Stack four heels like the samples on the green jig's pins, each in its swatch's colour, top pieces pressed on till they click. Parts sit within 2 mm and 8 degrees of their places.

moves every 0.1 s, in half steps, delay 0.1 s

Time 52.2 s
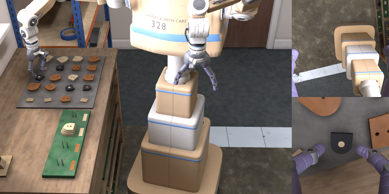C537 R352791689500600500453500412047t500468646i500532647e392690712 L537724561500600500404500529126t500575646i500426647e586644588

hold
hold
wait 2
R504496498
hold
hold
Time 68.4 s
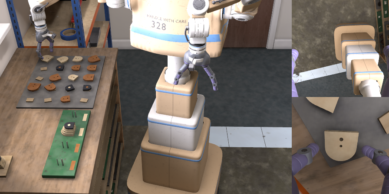C537 R354791734501600499453500412065t500459646i500541647e401692729 L537724561500600500404500529126t500575646i500426647e586644588

hold
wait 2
R504496498
R504496496
hold
R502496500
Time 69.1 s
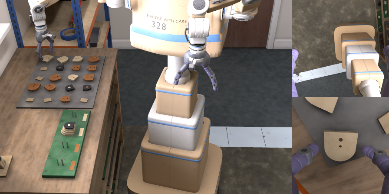C537 R354791734500600500453500412065t500459646i500541647e401692729 L538724561500600500404500529126t500575646i500426647e586644588

hold
hold
R502508502500500502500
R500520504
R500526502
R500524502t500505500i500495500
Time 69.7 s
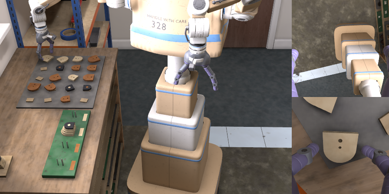C537 R354793734500600500453500412065t500459646i500541647e401693728 L538724561500600500404500529126t500575646i500426647e586644588

R502514502
R502504502t500505500i500495500
Rt500505500i500495500
Rt500505500i500495500
Rt500502500i500497500
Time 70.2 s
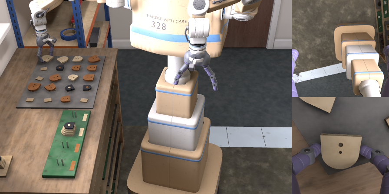C537 R353798734500600500453500412055t500464646i500536647e400696726 L538724561500600500404500529126t500575646i500426647e586644588

R504494502t500504499i500491499
R504482502500502500500t500505499
R506464498t500506499i500490498
R513444487500500500500
R520432468500496500500
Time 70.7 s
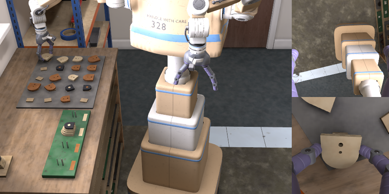C537 R353794734500600500452500412054t500465646i500535647e401694728 L537724561500600500404500529126t500575646i500426647e586644588

R535446437500492500500
R551470404500490500500
R560486389500488500500
R560494387498488498500
R562498385498488498500
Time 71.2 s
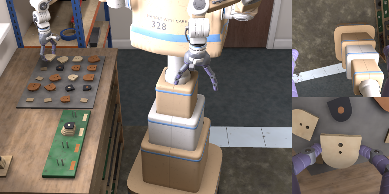C537 R364784712499600501460500408054t500465646i500535646e406687735 L538724561500600500404500529126t500575646i500426647e585644588

R562500387498486498500e478516472
R562498385498486500500e471516462
R560496387498488500500e462512447
R560498387500488498500
R560498385500486498500
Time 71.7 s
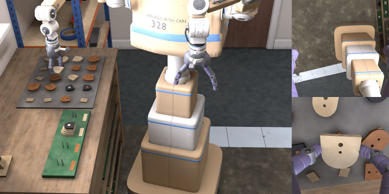C537 R379784682499600500471500404054t500465646i500535646e400690727 L538724561500600500404500529126t500575646i500426647e585644588

R560498383500486498500
R556496386498488498500
R550496386498488498500
R543498382498486500500
R537498377500486500500
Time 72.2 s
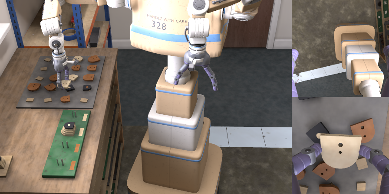C537 R393784650500600500483500401054t500465646i500535646e389691701 L538724561500600500404500529126t500575646i500426647e586644588

R529496380500488500500e503496371
R523496380498488500500
R517496382498490500500
R515496407500494500500
R513496429498496500500
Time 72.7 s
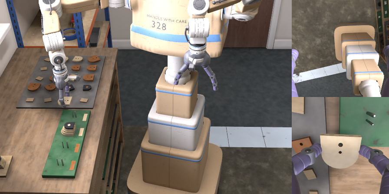C537 R399784618500600501493501400054t500465646i500535646e390691668 L538724561500600500404500529126t500575646i500426647e586643588

R509496455
R506496469
R503496486
hold
R502496502
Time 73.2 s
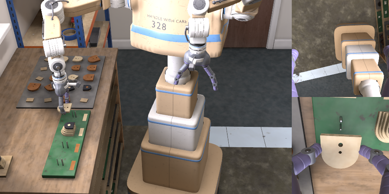C537 R400784608500600500494500400054t500465646i500535646e394691656 L538724561500600500404500529126t500575646i500426647e586643588

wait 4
R502496504
hold
hold
hold
R510498501500500502500
R520500501
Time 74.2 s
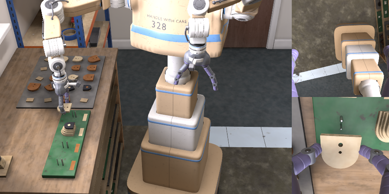C537 R400784609500600500494500400054t500465646i500535646e394691657 L537724561500600500404500529126t500575646i500426647e586643588

R530500500500498504500
R536502499500498506500
R532506500
R522510500
R510510503
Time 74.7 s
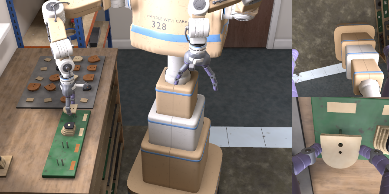C537 R406786608496600500495500400054t500465646i500535646e395693654 L538724561500600500404500529126t500575646i500426647e586643588

R502508502
R500508502
R502512502
R504518502
R502522502500500502500
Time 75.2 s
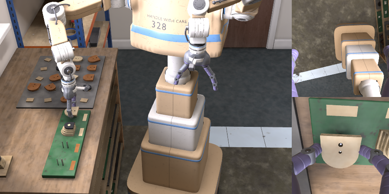C537 R407790608496600500495500400054t500465646i500535646e396695653 L538724561500600500404500529126t500575646i500426647e586643588

R502524502
R502524502t500505499i500494499
R502516502t500502500i500498500
R502506502t500499500i500501500
R502500502t500497500i500503500
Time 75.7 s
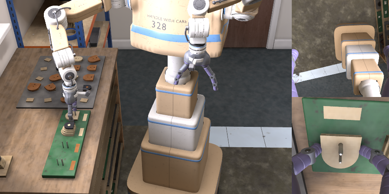C537 R407796608496600501495500400055t500464646i500535646e397698652 L538724561500600500404500529126t500575646i500426647e586643588

Rt500496500i500505500
hold
hold
Rt500496500i500505501
Ri500506501
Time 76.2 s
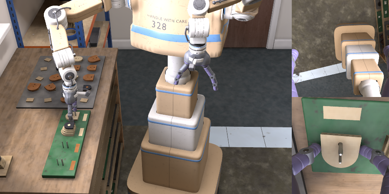C537 R407796608496600500495500400058t500462646i500536646e397698652 L538724561500600500404500529126t500575646i500426647e586643588

R502496502t500496500i500507501e503494492
R502482502t500499500i500507501
R502464504t500502500i500505501
R495442520500498500500i500499500
R487432543502496500500i500497500
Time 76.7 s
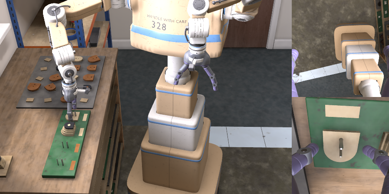C537 R407792609496600500495500400067t500459646i500542647e396696652 L537724561500600500404500529126t500575646i500426647e586644588

R472450576502490500500i500496500
R460480605502482498500t500501500
R455496620500478498500
R453498620500476498500
R455496620502476500500
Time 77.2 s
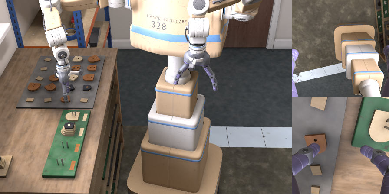C537 R397784632497600500509500400062t500461646i500539647e388691676 L537724561500600500404500529126t500575646i500426647e586643588

R455496618502476500500
R455496618502476498500
R455496618500476498500
R455496620500476500500
R455498624502476500500e541504599 Le494502498
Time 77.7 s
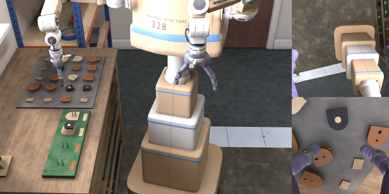C537 R385784663498600499531500405061t500461646i500539647e391691709 L538724561500600500404500529126t500575646i500426647e586644588

R461496623502476500500
R471498622502476500500
R477496628502476500500
R486496629502474500500e553490568
R493496627502476500500
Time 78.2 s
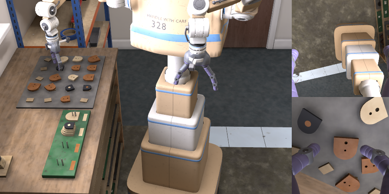C537 R376784696500600500550500413061t500461646i500538647e404689733 L538724561500600500404500529126t500575646i500426647e586644588

R499500626500476500500
R498510614500480502500
R495524601502486502500
R495530571
R497526538
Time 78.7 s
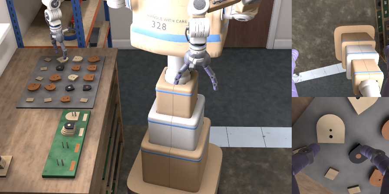C537 R375788726500600500564500423061t500461646i500538647e416686744 L538724561500600500404500529126t500575646i500426647e585644588

R499514516
hold
R502498500500498500500
hold
hold
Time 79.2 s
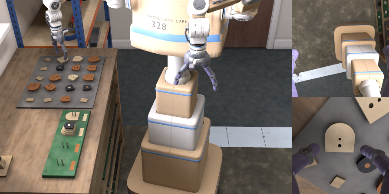C537 R375791729500600500564500424061t500461646i500538647e416688744 L538724561500600500404500529126t500575646i500426647e585644588

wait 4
R502498500
hold
R502496500
hold
R502504502e500512500 Le496500498
R502516502
R502524502
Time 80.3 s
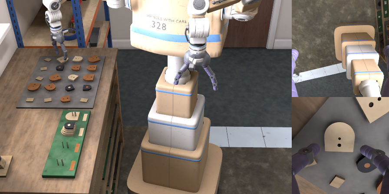C537 R375791729500600500565500424061t500461646i500538647e416689744 L538724561500600500404500529126t500575646i500426647e585644588

R502526504
R502520504t500505500i500495500
R502510502
R502502502t500505500i500495500
Rt500505500i500495500
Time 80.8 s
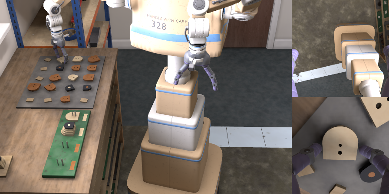C537 R374797729500600500565500424055t500464646i500536647e414692743 L537724561500600500404500529126t500575646i500426647e585644588

Rt500505500i500494500
Rt500501500i500498500
R502488500t500503499i500493498
R502472500t500505499i500490498
R509450491500494500500i500491498
R516430473500486500500t500507499
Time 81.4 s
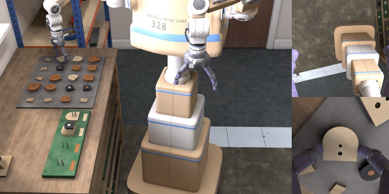C537 R374796729500600500565500424049t500467646i500532647e415691743 L537724561500600500404500529126t500575646i500426647e585644588

R530436444500468500500
R547462410500446500500e496484496
R558486387498430500500
R561496377498424500500
R563498377500422498500
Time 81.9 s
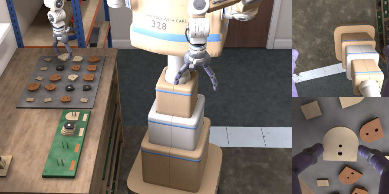C537 R383784711499600500588501452048t500467646i500532647e415684743 L538724561500600500404500529126t500575646i500426647e585644588

R561498379500422498500
R559498381500424498500e434522423
R563498381500422498500e431526403
R561496379500422500500
R559498381500424500500
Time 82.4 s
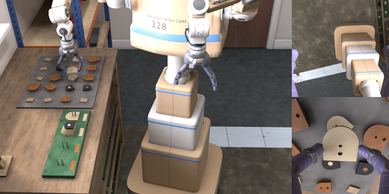C537 R398784679500600501598500522048t500467646i500532647e398688724 L538724561500600500404500529126t500575646i500426647e585644588

R557498379498424498500
R553498376498422498500
R543496374500422500500
R536496369500422500500
R530496367500424500500
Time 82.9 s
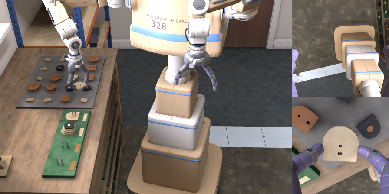C537 R411784646499600500560500580048t500467646i500532647e388693687 L537724561500600500404500529126t500575646i500426647e586644588

R522498370498428500500e529492372
R516498385498444500500e532482393
R509494405498466500500e534490413
R507496433498484500500e528498440
R507496455498492500500
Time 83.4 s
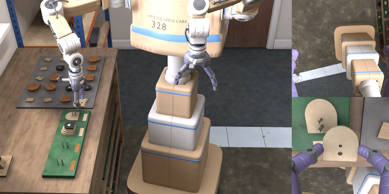C537 R416784614500600501509499600048t500467646i500532647e394692656 L538724561500600500404500529126t500575646i500426647e586644588

R504496476
hold
hold
hold
hold
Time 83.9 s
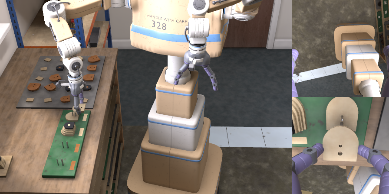C537 R417784607500600500505500600048t500467646i500532647e397692651 L538724561500600500404500529126t500575646i500426647e586643588

hold
R502498504
hold
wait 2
R494498502500500502500
R482498503498502506500
